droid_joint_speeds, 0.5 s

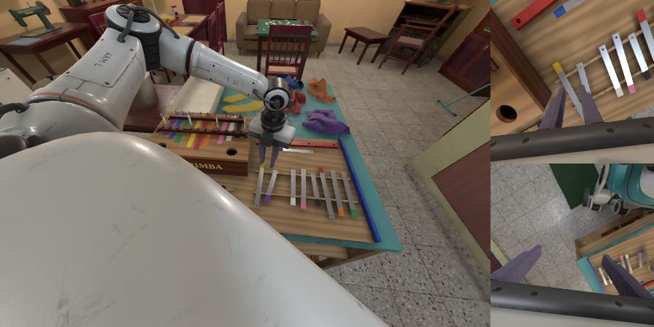R joints 5 136 27 104 -36 103 -150, 303 -319 496, 0 0 -100, 0 100 0, 128. L joints 103 47 -119 103 -86 67 66, 460 241 117, 1 -2 -100, 23 -97 2, 29. Torso joints 379. Base. Head 42 52. Camera 126 50 582, 46 41 -78, 67 -74 0

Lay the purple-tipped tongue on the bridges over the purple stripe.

[0.00, 0.01, 0.00, -0.01, 0.00, 0.01, 0.00, 0.00, -0.11, -0.27, -0.07, -0.10, -0.03, -0.13, 0.41, 0.77, -0.004, 0.000, 0.000, 0.000, 0.00, 0.00]
